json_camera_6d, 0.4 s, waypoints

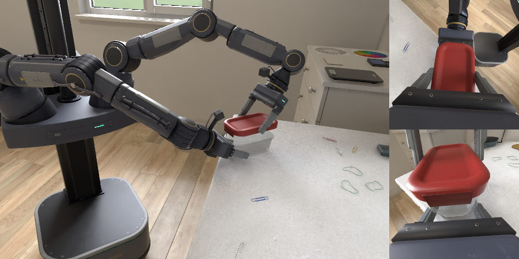R 139 62 945, 77 24 60, 47 43 -77, 78. L 182 -23 924, -55 83 14, -46 -43 77, 97. Camera 1273, 3 -88 -47
{"right": {"position": [0.139, 0.062, 0.945], "rotation": [0.442, -0.869, -0.222, 0.466, 0.434, -0.771], "gripper": 0.078}, "left": {"position": [0.182, -0.023, 0.924], "rotation": [-0.699, -0.359, -0.619, -0.463, -0.433, 0.773], "gripper": 0.097}}

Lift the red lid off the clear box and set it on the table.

{"right": {"position": [0.139, 0.063, 0.945], "rotation": [0.437, -0.873, -0.215, 0.466, 0.424, -0.776], "gripper": 0.110}, "left": {"position": [0.187, -0.033, 0.947], "rotation": [-0.675, -0.340, -0.655, -0.512, -0.423, 0.747], "gripper": 0.087}}
